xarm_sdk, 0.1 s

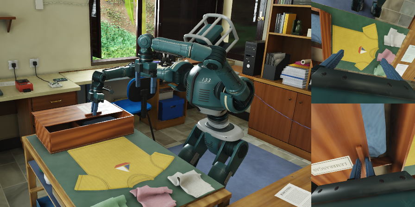R 540 -388 137, 19 0 -98, 1 100 0, 14. L 473 28 380, 0 0 -100, 0 100 0, 110. Base. Camera 1235 1148 764, -56 -76 -32, -81 58 3
right.set_servo_cartesian([540.4, -387.9, 137.0, 179.8, 11.0, 179.7])
right.set_gripper_position(105)
left.set_servo_cartesian([473.4, 27.9, 380.0, -180.0, 0.0, -180.0])
left.set_gripper_position(850)
base.move(0.0, 0.0, 0.0)

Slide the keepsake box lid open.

right.set_servo_cartesian([539.5, -393.8, 138.0, 179.8, 11.0, 179.6])
right.set_gripper_position(63)
left.set_servo_cartesian([473.1, 28.0, 380.1, -180.0, 0.0, -180.0])
base.move(0.2, 0.0, 0.0)
